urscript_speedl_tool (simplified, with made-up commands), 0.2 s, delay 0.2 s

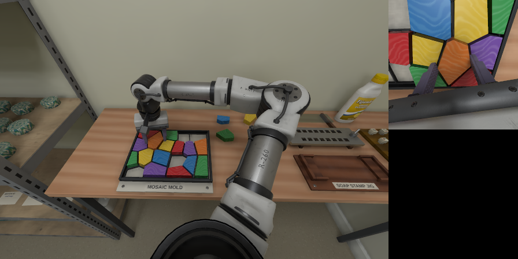R -154 458 402, -5 100 -1, -97 -5 -23, 61. Base. Camera 502, 0 71 71, 100 0 0

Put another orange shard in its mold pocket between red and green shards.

speedl(in_tool([0.000, 0.000, 0.000, 0.00, 0.00, 0.00]), a=5)
rq_move(78)
set_base([0.000, 0.000, 0.00])
